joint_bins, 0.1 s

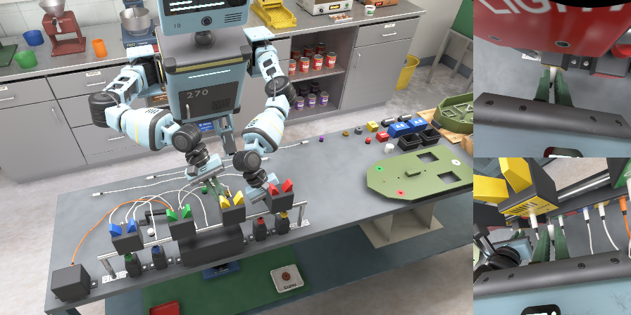R joints 125 29 -99 82 -94 56 -118, 672 -107 170, 49 28 -82, -1 -94 -33, 10. L joints 117 -3 -115 49 -108 74 -127, 701 79 54, 47 35 -81, -1 -92 -40, 10. Torso joints 425. Base. Camera 1312 -229 952, -70 20 -69, 30 95 -3

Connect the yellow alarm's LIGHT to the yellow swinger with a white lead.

128 128 128 128 128 128 128 0 128 128 128 129 128 128 128 0 128 128 128 128
